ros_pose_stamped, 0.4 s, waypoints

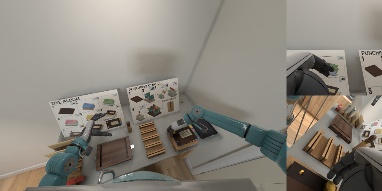R 370 -223 75, 0 0 -100, -9 100 0, 27, tips 16 26 125, 24 68 125, 6 68 125. L 360 191 230, 49 -60 -63, -87 -39 -31, 96, tips 15 12 123, 21 -106 124, 4 -106 125. Base. Camera 101 -3 716, 70 -2 -72, -3 -100 0
right_pose: {position: {x: 0.3697, y: -0.2231, z: 0.0747}, orientation: {x: 0.044, y: -0.999, z: 0.001, w: 0.001}}
right_gripper: {position: 0.0273}
right_thumb: {thumb_x: 0.0156, thumb_y: 0.0257, thumb_z: 0.1247}
right_index: {index_x: 0.0240, index_y: 0.0679, index_z: 0.1254}
right_middle: {middle_x: 0.0063, middle_y: 0.0679, middle_z: 0.1253}
left_pose: {position: {x: 0.3600, y: 0.1911, z: 0.2302}, orientation: {x: 0.723, y: -0.541, z: 0.418, w: 0.101}}
left_gripper: {position: 0.0960}
left_thumb: {thumb_x: 0.0151, thumb_y: 0.0119, thumb_z: 0.1231}
left_index: {index_x: 0.0212, index_y: -0.1056, index_z: 0.1243}
left_middle: {middle_x: 0.0041, middle_y: -0.1062, middle_z: 0.1253}
base: {forward: 0.0000, left: 0.0000, turn_left: 0.000}

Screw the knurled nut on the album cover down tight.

right_pose: {position: {x: 0.3701, y: -0.2209, z: 0.0755}, orientation: {x: 0.482, y: -0.876, z: -0.001, w: 0.000}}
right_gripper: {position: 0.0277}
right_thumb: {thumb_x: 0.0157, thumb_y: 0.0255, thumb_z: 0.1247}
right_index: {index_x: 0.0240, index_y: 0.0678, index_z: 0.1254}
right_middle: {middle_x: 0.0064, middle_y: 0.0684, middle_z: 0.1253}
left_pose: {position: {x: 0.3601, y: 0.1913, z: 0.2302}, orientation: {x: 0.723, y: -0.541, z: 0.418, w: 0.101}}
